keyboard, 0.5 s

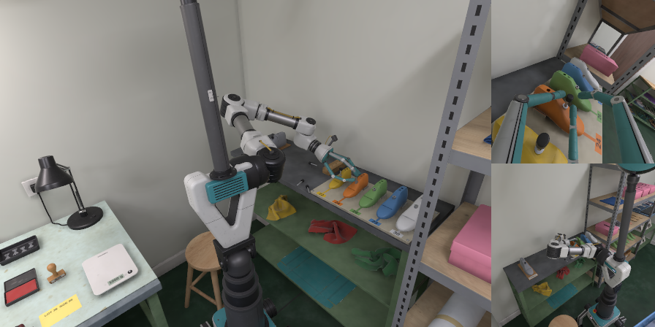R 410 734 1122, 67 38 -64, -70 0 -72, 27, tips 0 -25 199, 15 9 199, -15 9 199. Base. Camera 813, -4 49 87, 100 9 0

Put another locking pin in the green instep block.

> a7 r33 w15 i8 e4 l4
